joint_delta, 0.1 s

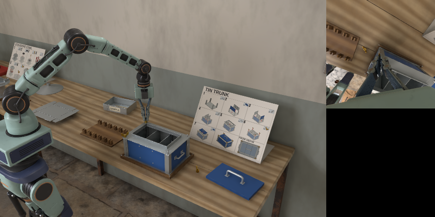R joints 33 47 6 79 -6 54 113, 547 -288 160, 0 0 -100, 66 -75 0, 3. Torso joints 441. Base. Camera -611 -1253 972, 72 53 -45, 58 -81 -3

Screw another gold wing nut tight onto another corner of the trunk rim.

R463493443508546493738497 B500500500
